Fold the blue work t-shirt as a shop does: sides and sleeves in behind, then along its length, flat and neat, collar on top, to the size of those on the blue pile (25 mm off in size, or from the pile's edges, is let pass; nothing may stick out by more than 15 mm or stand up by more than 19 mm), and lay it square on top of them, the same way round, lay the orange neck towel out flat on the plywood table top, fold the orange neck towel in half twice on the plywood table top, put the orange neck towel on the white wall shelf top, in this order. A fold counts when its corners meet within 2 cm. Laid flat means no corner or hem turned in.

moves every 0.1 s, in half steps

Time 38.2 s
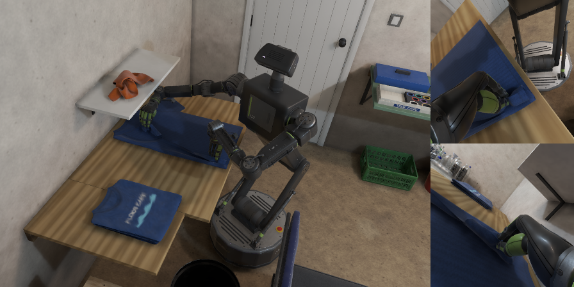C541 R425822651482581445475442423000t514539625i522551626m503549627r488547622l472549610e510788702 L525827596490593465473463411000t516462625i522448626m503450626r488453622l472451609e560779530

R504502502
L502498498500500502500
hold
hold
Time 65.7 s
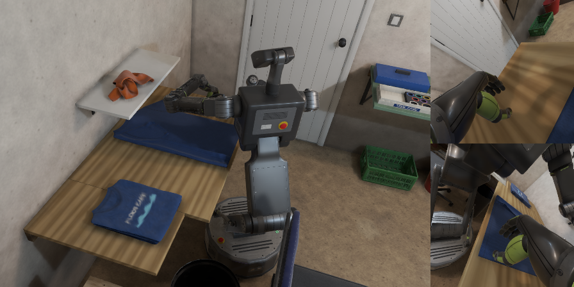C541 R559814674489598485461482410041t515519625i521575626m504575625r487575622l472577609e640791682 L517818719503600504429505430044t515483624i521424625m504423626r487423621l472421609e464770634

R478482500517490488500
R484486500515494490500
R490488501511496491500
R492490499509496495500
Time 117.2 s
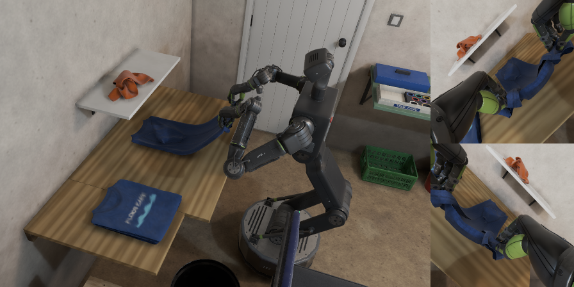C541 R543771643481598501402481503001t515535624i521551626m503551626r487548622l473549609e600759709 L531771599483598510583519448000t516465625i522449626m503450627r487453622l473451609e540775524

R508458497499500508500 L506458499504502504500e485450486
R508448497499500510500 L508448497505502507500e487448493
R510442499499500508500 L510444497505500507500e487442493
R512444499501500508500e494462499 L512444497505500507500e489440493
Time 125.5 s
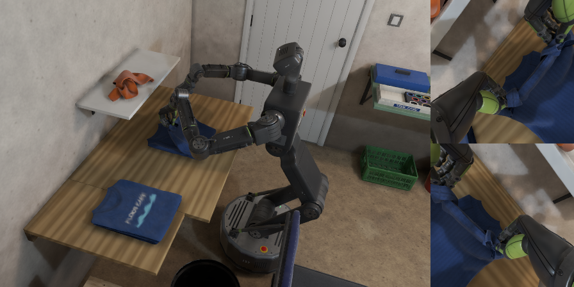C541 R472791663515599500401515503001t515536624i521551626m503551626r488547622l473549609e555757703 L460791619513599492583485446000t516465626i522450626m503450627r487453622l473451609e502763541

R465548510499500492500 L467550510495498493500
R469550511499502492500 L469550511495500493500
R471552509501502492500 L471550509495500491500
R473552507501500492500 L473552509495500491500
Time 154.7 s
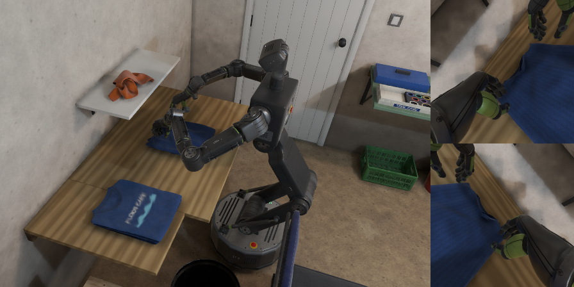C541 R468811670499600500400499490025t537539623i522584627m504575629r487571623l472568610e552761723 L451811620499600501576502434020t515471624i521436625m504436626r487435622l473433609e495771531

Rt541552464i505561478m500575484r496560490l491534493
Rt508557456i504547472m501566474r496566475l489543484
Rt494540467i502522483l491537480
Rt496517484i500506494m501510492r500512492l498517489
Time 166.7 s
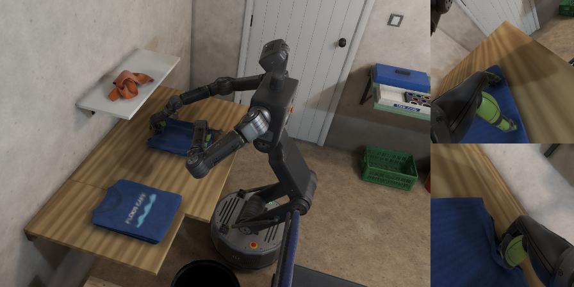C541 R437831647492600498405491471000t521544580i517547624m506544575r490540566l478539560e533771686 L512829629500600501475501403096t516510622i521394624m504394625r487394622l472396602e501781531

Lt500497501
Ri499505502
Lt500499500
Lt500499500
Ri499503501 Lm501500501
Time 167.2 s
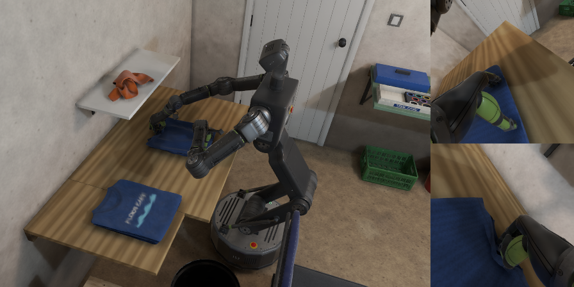C541 R437831647492600498405491471000t521544580i517548624m506544575r490540566l478539560e533771686 L512829629500600501475501403096t516508623i521394624m504394625r487394622l472396602e501781531

hold
Lm501501501
Ri499504501
Lm500501500
hold
Ri499505501
hold
Ri499506502
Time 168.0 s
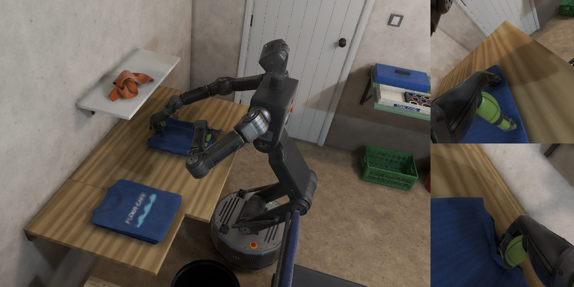C541 R437832647492600498405491471000t521544580i517547624m506544575r490540566l478539560e533771686 L512829629501600501475501403096t516508623i521394624m504394625r487394622l472396602e501781531

hold
hold
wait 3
Ri499504501
Lm499500500
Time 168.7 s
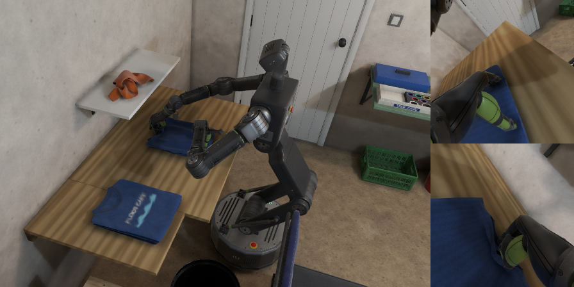C541 R437831647492600497405491471000t521544580i517549625m506544575r490540566l478539560e533771686 L512829629500600501475501403096t516508623i521394624m504394625r487394622l472396602e501781531

hold
Ri499503501
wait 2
Lt501499500m501500500
hold
Lt501499501
hold
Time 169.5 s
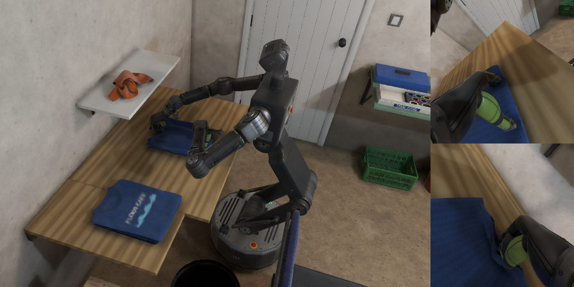C541 R437831647492600498405491471000t521544580i517548625m506544575r490540566l478539560e533771686 L512829629500600501475501403096t516508623i521394624m504394625r487394622l472396602e501781531

hold
Lt501500500
Lt500500499
R504498502 L502498500
R504492502i500503501 L502494500
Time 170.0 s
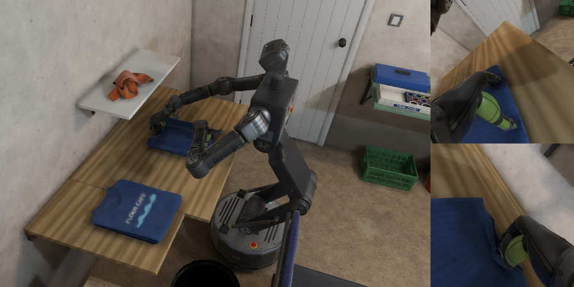C541 R437831647492600498405491471000t521544580i517549625m506544575r490540566l478539560e533771686 L512829629501600501475501403096t516508623i521394624m504394625r487394622l472396602e501781531

R502484502 L502490500
R504474500i500500499 L502486500t500501501
R506468501i500498499 L502482500t499504501
R508466503500498502500i500498499 L502480500
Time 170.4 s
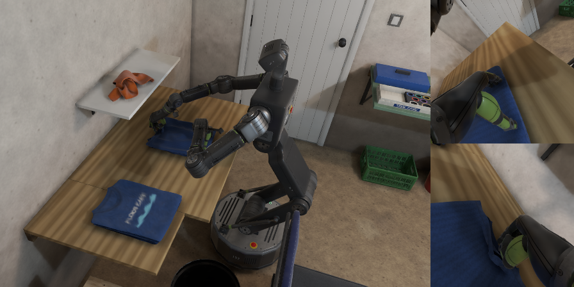C541 R437827647492600498405492471000t521544580i517550625m506544575r490540566l478539560e533769688 L512827629500600501475501403096t516510623i521395624m504394625r487394622l472396602e500780531

R508470503i500497499 L502480500
R508478503i501496499 L500480500
R510486501 L498482500
R514492502 L498484500
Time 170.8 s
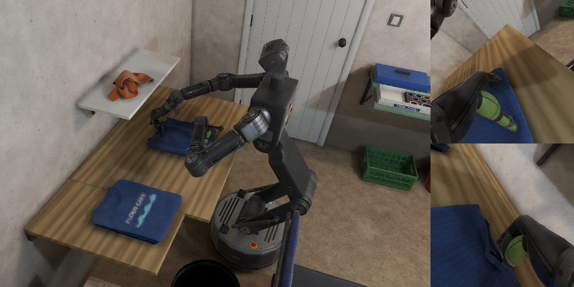C541 R438823648491600498405491470000t521544580i518546624m506544575r490540566l478539560e533767692 L511823629500600501475501403096t515512623i521395624m504394625r487394622l472396602e499778531

R514496504i500501501 L500488500500498500500
Ri499502501
hold
hold
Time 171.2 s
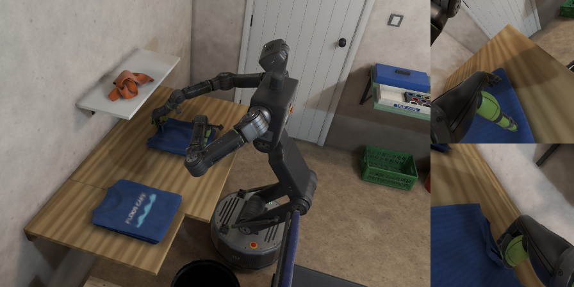C541 R440823648491600498405491471000t521544580i517548624m506544575r490540566l478539560e534767693 L511822628500600501476501403096t515512623i521395624m504394625r487394622l472396602e499778530

hold
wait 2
R516496500 L500494500t500492501i500506501m500505500r500504500l500503502
R528496499 L498490500t500484501i500517501m500512500r500512500l500509505
R534498500 L498490498i500516501m500512500
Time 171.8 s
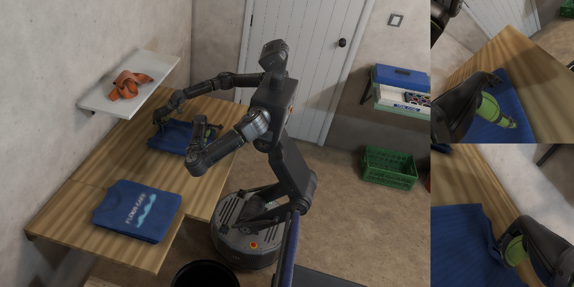C541 R442822648491600498405491471000t521544580i517548624m506544575r490540566l478539560e535768696 L510821628501600501476501403088t515504624i521402625m504399625r487399622l472399604e499777530

R536498498 L498494498t500488500i500513500m500512500r500511500l500509504
R534498498 L496494498t500488500i500513500m500512500r500511500l500510503
R528498499e510498519 L496494496t500487500i500513500m500512500r500511500l500510502
R522502500e507500513 L495496493t500488500i500512500m500512500r500511500l500515501
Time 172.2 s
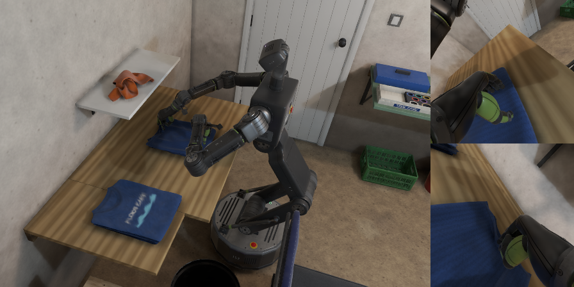C541 R449823647491600498405491471000t521544580i517548624m506544575r490540566l478539560e538768701 L509820627500600501476501403055t515488624i521421625m504415625r487414622l472412609e499776529

R514504502e503502506 L493496493t500490500i500505500m500512500r500512500l500513500
R512518501 L491496491t500493500i500505500m500511500r500512500l500511500
R508524503 L491496489502502500500t500498500i500504500m500505500r500505500
R504522502 L491496489t500498500m500504500r500505500
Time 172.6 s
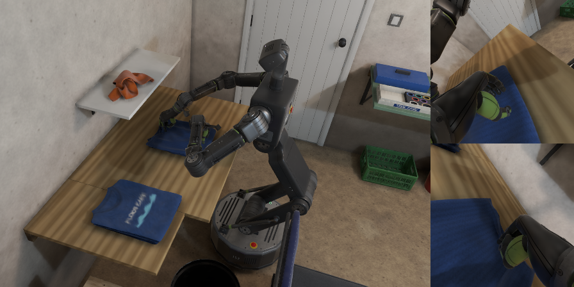C541 R451826647491600497405491470000t521544580i517548624m506544575r490540566l478539560e539770702 L507819625500600502475502403035t515478624i521428625m504428625r487427622l472427609e500775527

R498512502 L491496487500500500500t501492498i500504499m500502499
R489504505 L489496487t500498500i500500501m500502500
R483502508 L488496485t500492498i500504499m500502499
R475500509 L486496484t499503501i500499501m500500501
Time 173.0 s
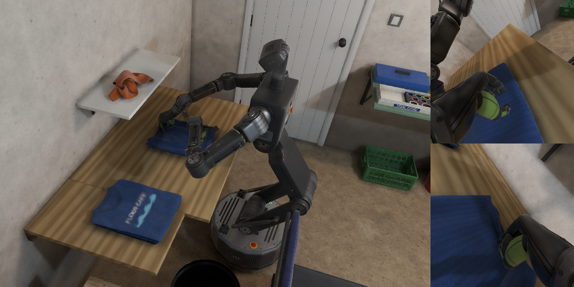C541 R449829648492600497405491471000t521544580i517548624m506544575r490540566l478539560e539771700 L504819622500600502475502403028t515474624i521431625m504430625r487429622l472427609e501773524

R473498509 L488496483i500499500
R473498509 L486496482
R475498509 L486496480
R475498509 L484496480
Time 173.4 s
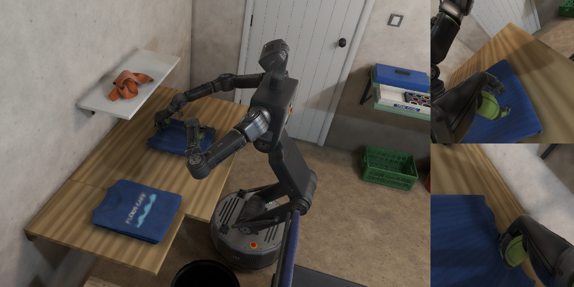C541 R442829650492600497405491470000t521544580i517547624m506544575r490540566l478539560e536770695 L501819618500600502475502403031t514476624i521430625m504429626r487429622l472427609e502771520

R475498509 L484498478
R475500507 L482498478502500500500
R479498508 L480498478
R487496507 L481496476
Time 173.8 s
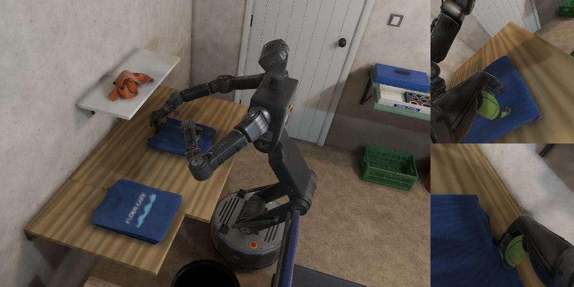C541 R436829652492600497405491471000t521544580i517547624m506544575r490540566l478539560e533770689 L496818613500600503475503403031t514476624i521430625m504429626r487429622l472427609e504769516

R493492505 L483498476
R498484504 L481498476500502500500
R500476502 L479498474
R502472502 L481498476
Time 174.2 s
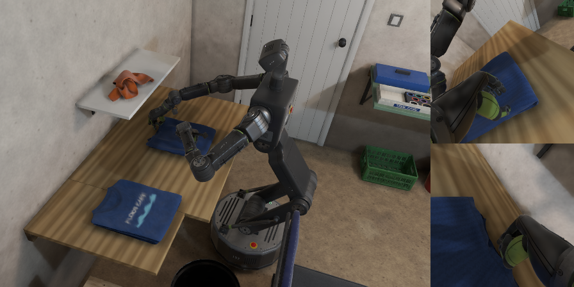C541 R435826652491600497405491471000t521544580i517547624m506544575r490540566l478539560e533768688 L491818608501600503474503403031t514476624i521430625m504429626r487429622l472427609e506767513

R502470504 L484498478
R504474504 L488498483
R504482502 L491498489
R502490502 L496498496
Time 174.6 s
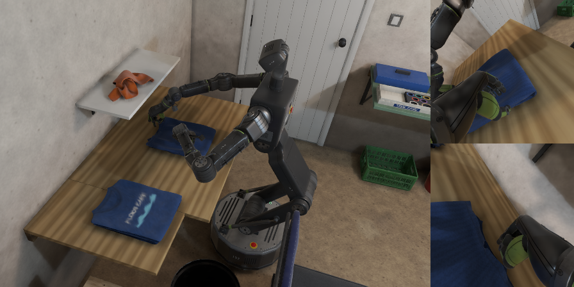C541 R435822653491600498405491471000t521544580i517547624m506544575r490540566l478539560e532766690 L488818604501600503474504403031t514476624i521430625m504429626r487429622l472427609e508766511

R502494500
hold
hold
L502496500
hold
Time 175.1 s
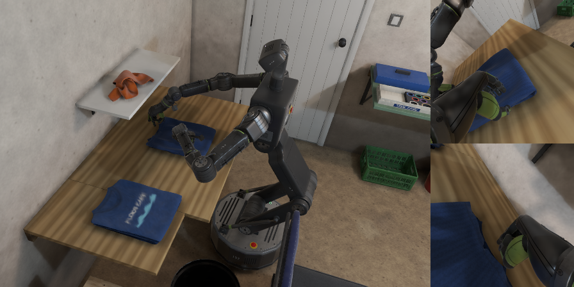C541 R435821653491600498405491471000t521544580i517547624m506544575r490540566l478539560e532766690 L488818603501600503474503403031t514476624i521430625m504429626r487429622l472427609e508765511

Rt500501502i500503501
Rt499498518i499518504m500501511r500499505l500500501
Rt497481538i500536504m499509532r500501524l501497514
Rt495458541i502546501m498538547r498527550l499510538
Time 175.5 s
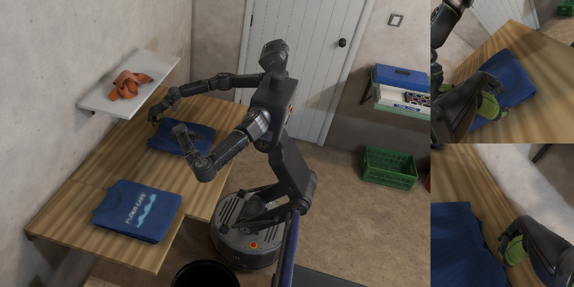C541 R435821653491600498405491471000t520542599i516563628m506544588r490538574l478537563e532766690 L488818603501600503474503403031t514476624i521430625m504429626r487429622l472427609e508765511

Rt495448524i504541496m498559537r497554550l495543546
Rt497462506i502526495m499552518r497564529l494566527
Rt499481498i503514496r500537507l496551506
Rt500492499m500510500r501518498l498527493
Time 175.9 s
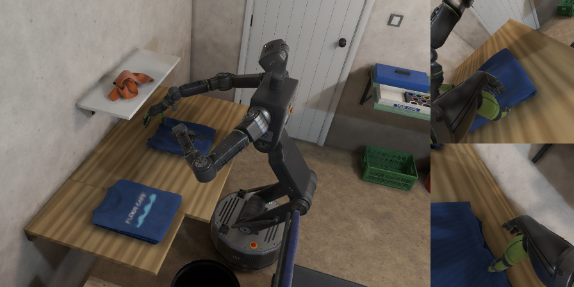C541 R435821653491600498405491471095t515491624i520600626m504603626r487600623l472595607e532766690 L488818603501600503474503403031t514476624i521430625m504429626r487429622l472427609e508765511

Rr501507498l500509496
hold
Rl500502499
hold
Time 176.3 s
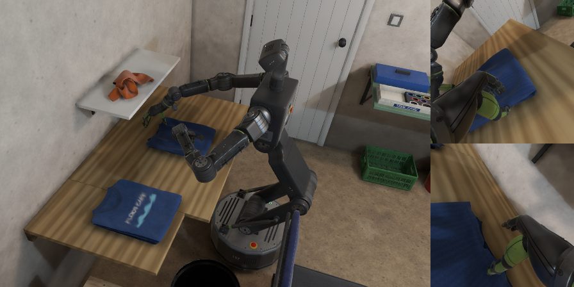C541 R435821653491600498405491471096t516488623i521601626m504606626r488606622l472604602e532766690 L488818603501600503474503403031t514476624i521430625m504429626r487429622l472427609e508765511

hold
hold
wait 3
R518494504500496500500t499518502i500491500m500488500r500488500l500490505e504494519
R531492507500490500500
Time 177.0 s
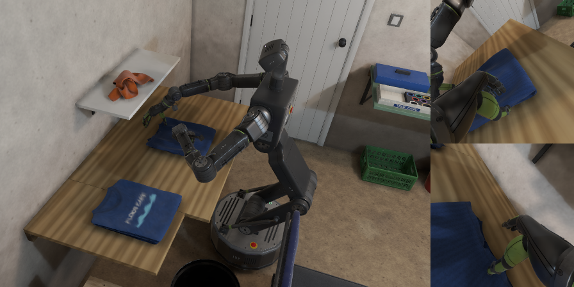C541 R436821653491600498405491469096t515491623i521600626m504604626r488604622l472600604e533766692 L488818603501600503474503403031t514476624i521430625m504429626r487429622l472427609e508765511

R545490513500486500500t500516501i500491499m500490499r500488500l500490504
R557488514498482498500t500511500i500492499m500489499r500488500l500489502
R568486518498478498500t500512500i500489500m500488500r500488500l500489501
R578484519500474498500t500514500i500487500m500488500r500488500l500487500
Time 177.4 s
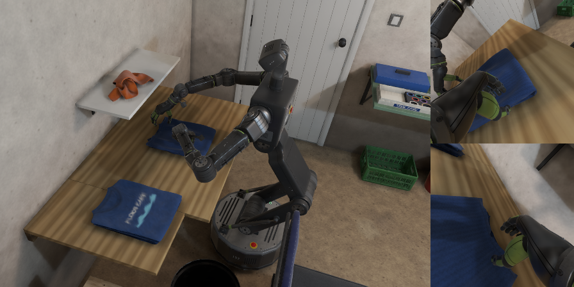C541 R447819656492600496410491457061t515511625i521586625m504587625r488586622l472584609e539766705 L488818604501600503474503403031t514476624i521430625m504429626r487429622l472427609e508765511

R584486519500472498500t500511500i500488500m500488500r500488500l500489500
R585488517500470498500t500508500i500488500m500488500r500488500l500495500e544496559
R583492515500468498500t500502500i500495500m500493500r500495500l500496500e542492553
R579494513500468496500t500502500i500496500m500495500r500496500e541496545
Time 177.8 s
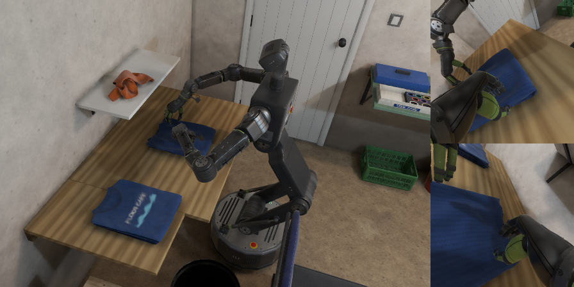C541 R465817659493600496421492439036t515522625i521572625m504573625r488573622l472575609e550765719 L488818603501600503474503403031t514476624i521430625m504429626r487429622l472427609e508765511

R577496510500470496500t500503499i500498499m500499499
R576496508500470498500t501512497i500493498m500497499
R574498508500470498500t500504499i500498500m500499500
R572500508500470496500t501509498i500496500m500497500
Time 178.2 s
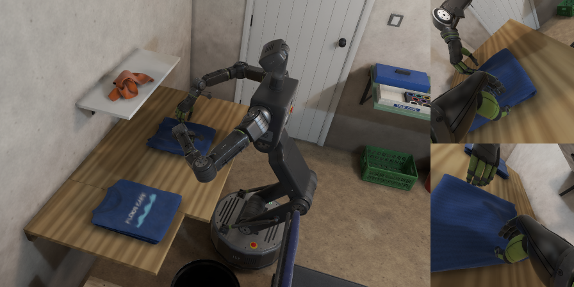C541 R481817661495600496437494423024t516530623i521567624m504571625r488571622l472573609e559766727 L488818603501600503475503403031t514476624i521430625m504429626r487429622l472427609e508765511

R570500506500468498500t499494502i500503501m500500501
R570500506500468498500
R564500503500472498500
R560500503500474498500t500497500
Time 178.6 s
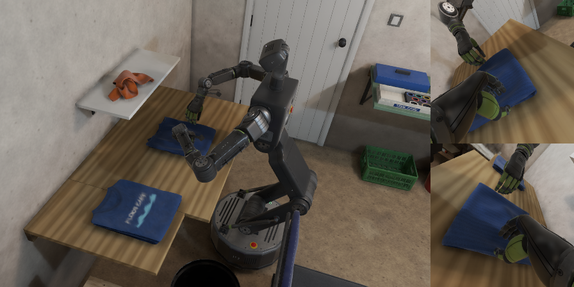C541 R495817662497600496455495411030t515525625i521570625m504570625r488571622l472573609e566767731 L488818603501600503475503403031t514476624i521430625m504429626r487429622l472427609e508765511

R550502501500476498500
R542502501500480498500
R532500500502484498500
R522500498500488498500
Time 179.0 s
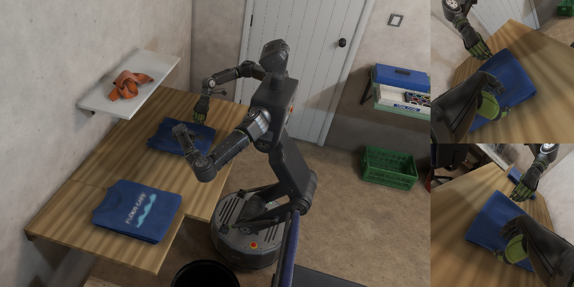C541 R504818662499600496470496405032t515524624i521570625m504571625r488571622l472573609e570767733 L488818604501600503474503403031t514476624i521430625m504429626r487429622l472427609e508765511

R512500499
hold
R504498500500500500500
hold
L502500500
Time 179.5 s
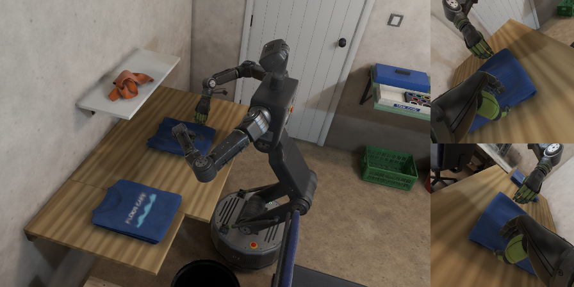C541 R506818662499600496472496404032t515524624i521570625m504571625r488571622l472573609e570767733 L488818604501600503474503403031t514476624i521430625m504429626r487429622l472427609e508765511

R500506500e496496500 L502506500
R500514500 L502514500
R500520500500498500500 L502522500
R500526500 L502526502
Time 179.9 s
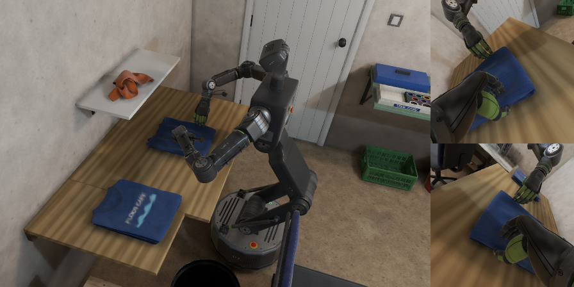C541 R505822662500600496473496404032t515524624i521570625m504571625r488571622l472573609e570768733 L488822604501600503474503403031t514476624i521430625m504429626r487429622l472427609e508767511

R502528498500498502500 L504528502502500500500e500506504
R502528498 L504528500
R502524500 L502522500
R502518500 L502516500
